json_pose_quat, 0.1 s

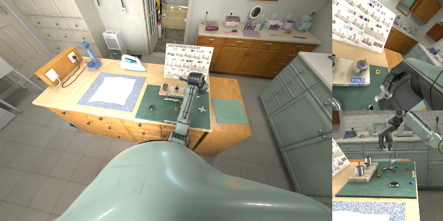R 599 -330 147, 0 1 -100, 58 -82 -1, 28, tips 20 32 149, 31 80 150, 8 78 150, -13 52 67. Camera 100 -13 762, 55 -10 -83, -18 -98 0
{"arm": {"position": [0.599, -0.330, 0.147], "rotation": [0.003, -0.953, -0.304, 0.001], "gripper": 0.028, "thumb": [0.020, 0.032, 0.149], "index": [0.031, 0.080, 0.150], "middle": [0.008, 0.078, 0.150], "ring": [-0.013, 0.052, 0.067]}}

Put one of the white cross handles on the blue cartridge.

{"arm": {"position": [0.650, -0.330, 0.154], "rotation": [0.000, -0.961, -0.275, -0.002], "gripper": 0.014, "thumb": [0.021, 0.042, 0.147], "index": [0.030, 0.075, 0.149], "middle": [0.007, 0.073, 0.149]}}
